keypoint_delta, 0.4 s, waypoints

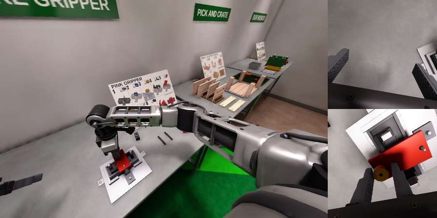R -206 442 263, 0 100 0, 36 0 -93, 31. L -426 349 121, -6 81 58, 100 0 9, 110. Base. Camera 525, 0 61 79, 100 0 0

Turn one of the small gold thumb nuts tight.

R499500502487500491513500505 L500500500 B500500500
